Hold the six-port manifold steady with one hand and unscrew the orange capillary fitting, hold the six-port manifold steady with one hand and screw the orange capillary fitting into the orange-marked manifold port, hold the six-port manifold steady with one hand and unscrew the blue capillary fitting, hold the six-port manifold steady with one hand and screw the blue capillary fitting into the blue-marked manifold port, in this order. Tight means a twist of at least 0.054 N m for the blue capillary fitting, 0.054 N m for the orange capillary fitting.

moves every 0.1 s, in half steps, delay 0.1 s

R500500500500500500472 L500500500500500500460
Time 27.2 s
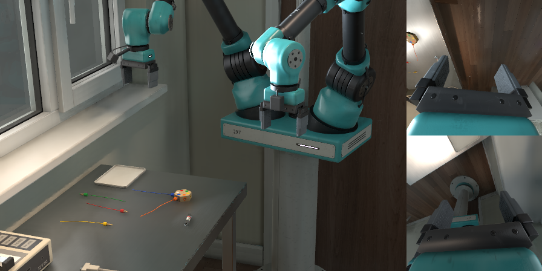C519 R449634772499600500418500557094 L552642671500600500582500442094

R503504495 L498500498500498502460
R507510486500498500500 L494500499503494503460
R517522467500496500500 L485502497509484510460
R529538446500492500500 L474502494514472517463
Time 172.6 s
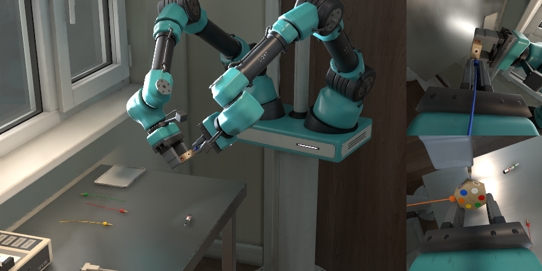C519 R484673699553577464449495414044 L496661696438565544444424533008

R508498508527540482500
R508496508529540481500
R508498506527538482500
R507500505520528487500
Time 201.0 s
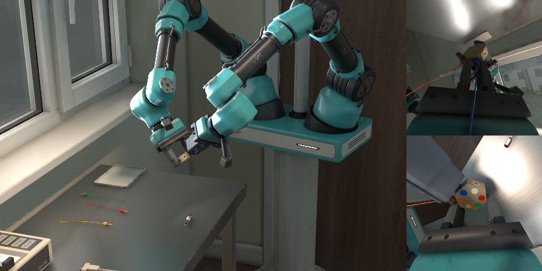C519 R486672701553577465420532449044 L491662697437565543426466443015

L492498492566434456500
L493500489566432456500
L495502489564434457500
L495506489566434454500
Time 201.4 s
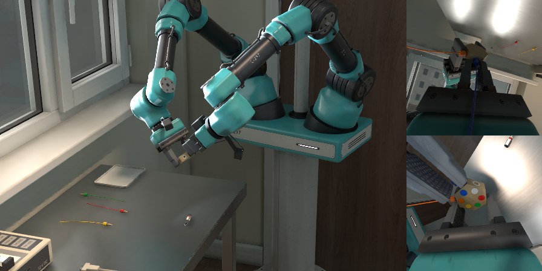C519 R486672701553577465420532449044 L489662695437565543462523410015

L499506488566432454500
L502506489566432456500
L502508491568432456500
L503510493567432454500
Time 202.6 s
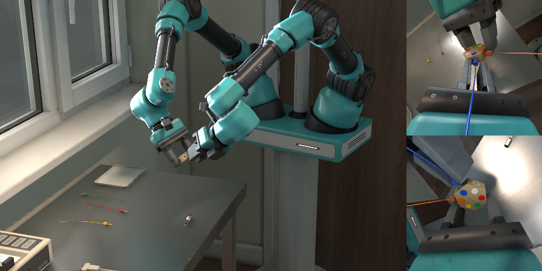C519 R486672701553577465420532449044 L492667692437565543574532560015

L507500511567430454500
L505498511566432454500
L505498511566432456500
L505496511566432456500
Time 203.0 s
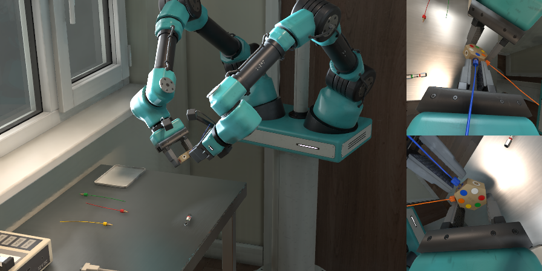C519 R486672701553577465420532449044 L494667695437565542533473590015

L502494510566434456500
L498492509566434456500
L498492509564434457500
L495490507564436457500
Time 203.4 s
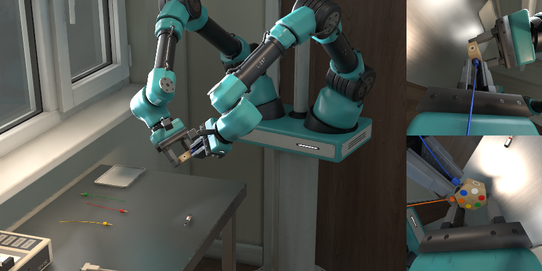C519 R486672701553577465420532449044 L494665697437565543474431567015

L497494505548452467500
L498498502527474482485
L498498500512488491500
hold
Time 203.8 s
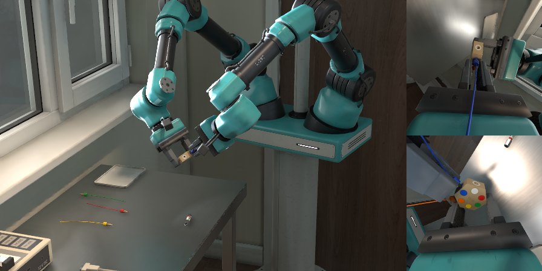C519 R486672701553577465420532450044 L493664698437565543444424532010

hold
R500500500
hold
L500500500
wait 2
L503504497473526518500
L505508495447554537500
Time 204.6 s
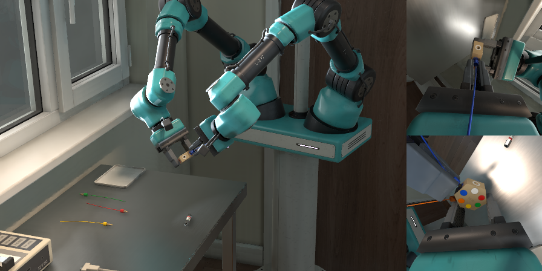C519 R486672701553577465420532450044 L493664698437565543445424535008

L505508493436564543500
L502508491436566543500
L500506490436566543500
L499506488434568544500
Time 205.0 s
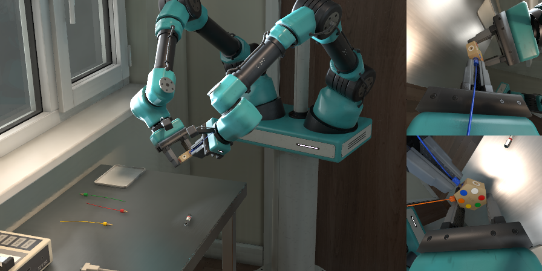C519 R486672701553577465420532450044 L494666696437565543498443582008

L497504488434566544500
L495504489433568546500
L493500489431570547500
L491498490431570546500
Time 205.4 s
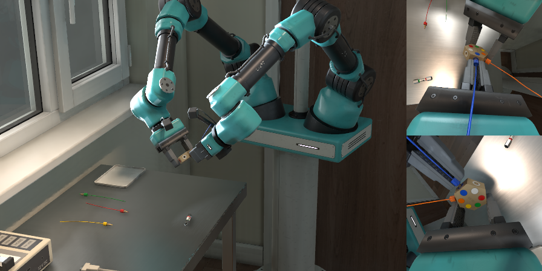C519 R486672701553577465420532449044 L494667694437565543554496584008

L490496492431570547500
L490496494433570546500
L489492496431570547500
L489492498433568548500
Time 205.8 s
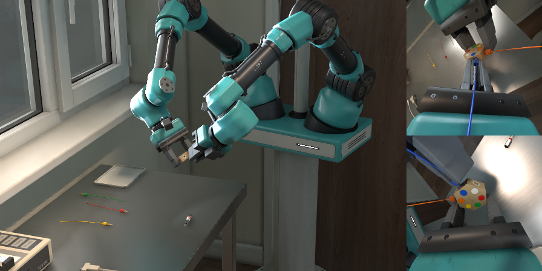C519 R486672701553577465420532449044 L491666692438565543578552534008

L490490500433570548500
L492490502431570547500
L493490506431570547500
L495490507434568546500
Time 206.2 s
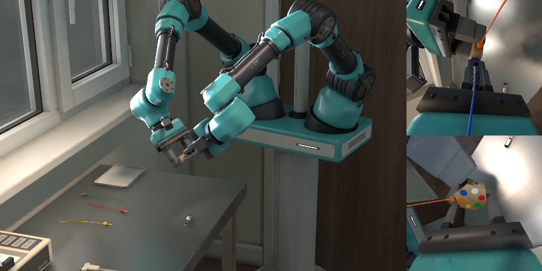C519 R486672702553577465420532449044 L489664692437565542553576462008

L496490509436568545500
L498492511434568546500
L500494510436566543500
L503494512436566543500
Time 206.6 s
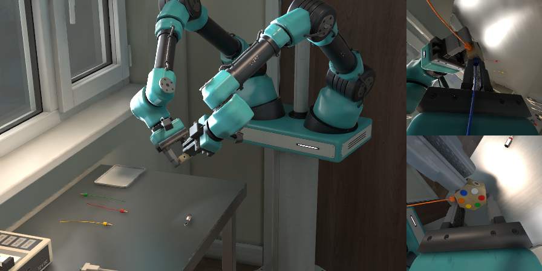C519 R486672702553577465420532449044 L489662694437565543497553415008

L503496512434568544500
L505498511434568544500
L507500511434566544500
L509502510434566546500
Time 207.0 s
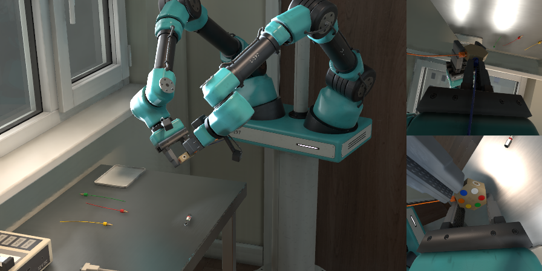C519 R486672701553577465420532449044 L489662696437565543443499418008

L508504508436566543500
L510504506436566543500
L509506504438564543500
L507504503454546531500
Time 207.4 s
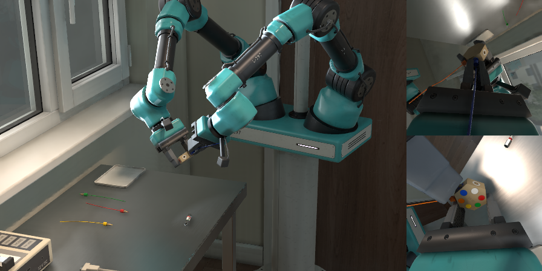C519 R486672701553577465420532449044 L491662698437565543422446467008

L502502502473526518510
L500500500488512509507
hold
hold
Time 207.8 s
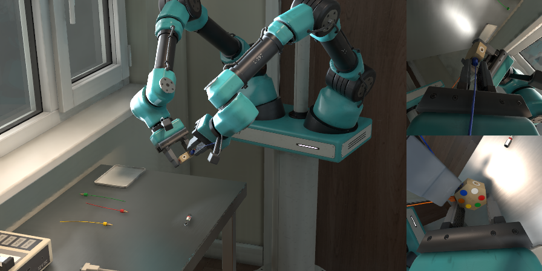C519 R486672701553577465420532449044 L492663698437565543426433492015

L500500500500500500500
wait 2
L496498499525474482500
L493494497552448466500
L491494496563438459500
L490496494562436457500
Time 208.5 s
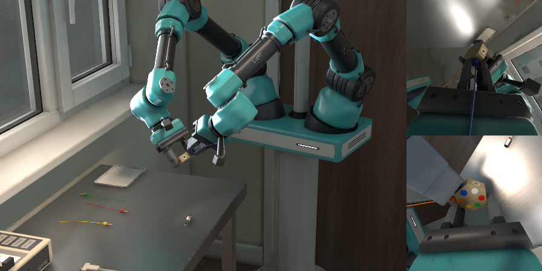C519 R486672701553577465420532449044 L491662698437565543422447467015

L490496494564436457500
L492498492566432456500
L493502489566432456500
L495502489566434456500
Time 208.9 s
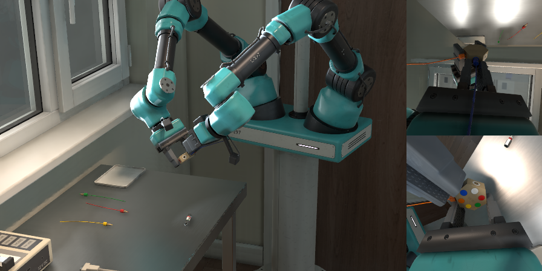C519 R486672701553577465420532449044 L489662696437565543443499418015

L497504488566434454500
L497506488566432454500
L500508490566432456500
L502508491566432456500
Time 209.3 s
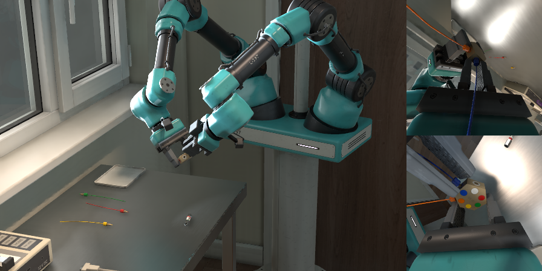C519 R486672701553577465420532449044 L489662694437565543497553415015

L505508493566432456500
L505510493566432456500
L507510494567432454500
L508510498569432454500
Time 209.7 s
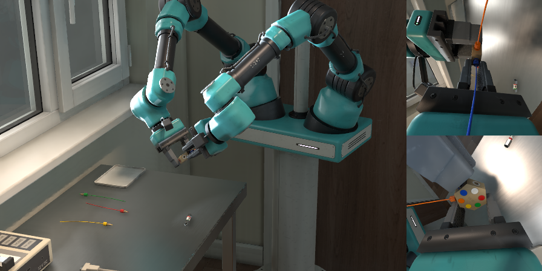C519 R486672701553577465420532449044 L489664692437565542553576463015

L510508500569430453500
L508506500551446464500
L504502501530468479485
L502502502514486491500
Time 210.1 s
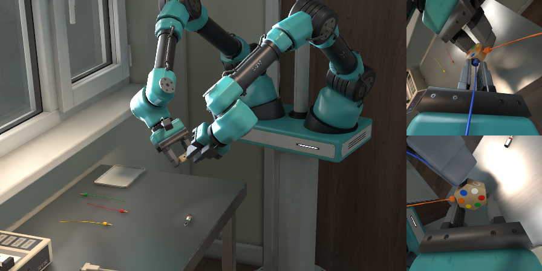C519 R486672701553577465420532449044 L491666692437565543578556529015

L500502502505494497500
hold
L500500500
hold
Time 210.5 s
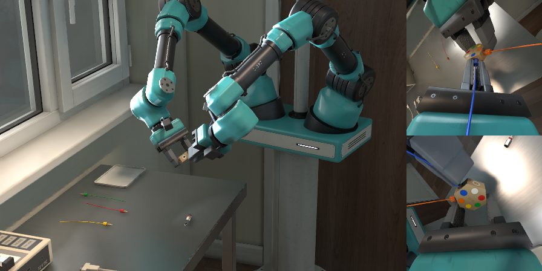C519 R486672701553577465420532449044 L491666692437565543578551537008

hold
L496498499477524516500
L491494498452548531500
L492492500441560540500
L492492502438564543500
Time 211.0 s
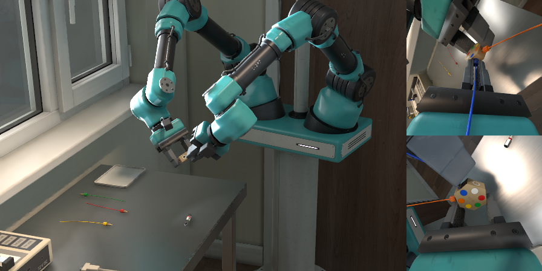C519 R486672701553577465420532449044 L490666692437565543574567506008

L492492502434568546500
L493490504436566545500
L494490508434566546500
L496492509434566544500
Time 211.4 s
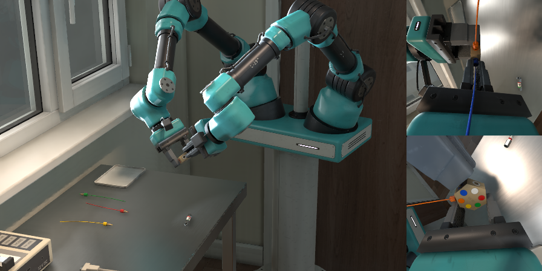C519 R486672701553577465420532449044 L489664692437565543536573442008

L498492511434568544500
L500494510436568545500
L501494512436566545500
L503496512436566543500
